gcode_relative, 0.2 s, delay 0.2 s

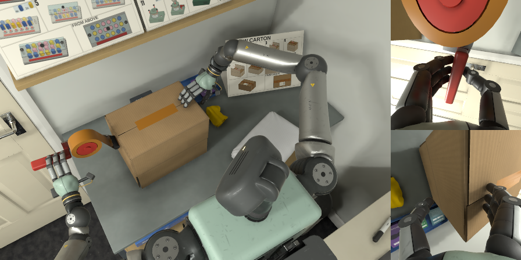R 626 -140 242, -3 57 -82, -6 82 57, 103, tips 0 -56 146, 23 65 146, 0 64 146, -23 64 146. L 591 435 292, 99 -3 15, 15 -4 -99, 17, tips 0 20 145, 23 -12 146, 0 -14 146, -23 -17 146. Camera -99 259 1258, 49 -27 -83, -48 -88 1

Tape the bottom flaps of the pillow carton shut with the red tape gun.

T1 G91 G1 X0.0 Y-0.1 Z0.0 A0.0 B0.0 C0.0 S99.3
T2 G91 G1 X0.3 Y-1.0 Z-4.3 A2.2 B0.0 C0.0 S1.7
